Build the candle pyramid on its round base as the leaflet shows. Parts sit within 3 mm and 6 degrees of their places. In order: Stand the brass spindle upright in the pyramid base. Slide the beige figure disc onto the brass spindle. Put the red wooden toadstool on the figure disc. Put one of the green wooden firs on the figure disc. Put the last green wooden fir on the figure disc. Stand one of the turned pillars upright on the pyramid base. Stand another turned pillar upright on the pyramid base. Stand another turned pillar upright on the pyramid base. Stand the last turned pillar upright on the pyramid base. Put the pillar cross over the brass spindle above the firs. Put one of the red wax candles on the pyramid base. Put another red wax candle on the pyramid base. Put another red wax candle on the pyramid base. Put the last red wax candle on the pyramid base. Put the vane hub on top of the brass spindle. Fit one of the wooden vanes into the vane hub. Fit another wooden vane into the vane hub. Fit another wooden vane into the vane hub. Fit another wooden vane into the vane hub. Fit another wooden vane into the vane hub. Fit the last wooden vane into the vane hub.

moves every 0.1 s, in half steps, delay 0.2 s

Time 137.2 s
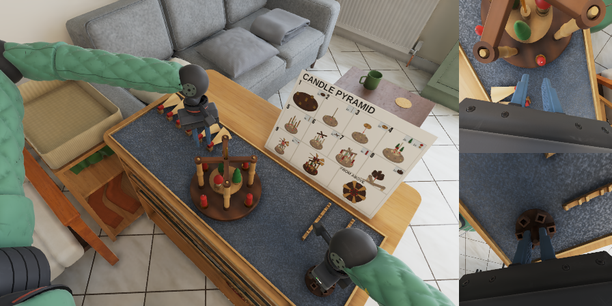C552 R563695297500600500583500556014e615605188 L483673396506599487401504488024e354610408

R499490498 L509528541509574501500e539512513
R499478498 L510532537507572502500e542516514
R491462505 L506536532505562502500e535516512
R479450519 L504540522503550503500
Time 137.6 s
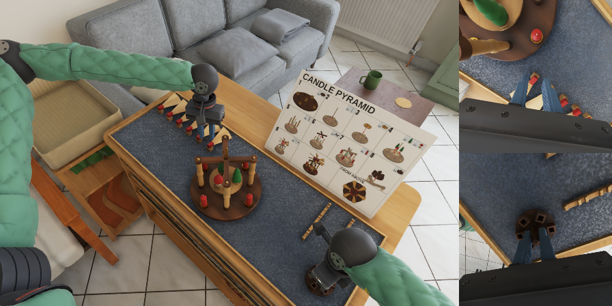C552 R563694298500600500583500556014e615604188 L485679406499600492410503543024e360612411

R465440537500504500500e491456555 L501536513503532501500
R451426555500508500500e485440579 L500530504
R438420567500510500500e481436595 L498516501
R435424570500512500500e479440596 L497504499
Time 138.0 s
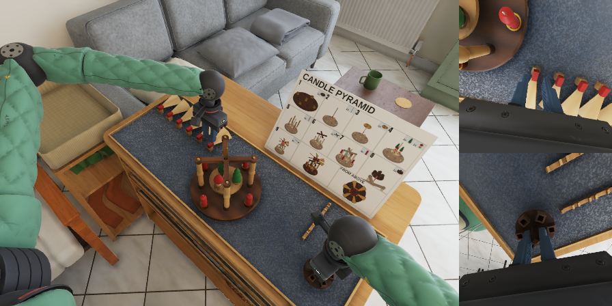C552 R558683304500600500584500555014e613594197 L486688411495600494428500569024e363615412

R436424572500512500500e472442599
R436426572501512502500e466446597
R434428573501512502500e464448595
R434430573502512499500e461452592
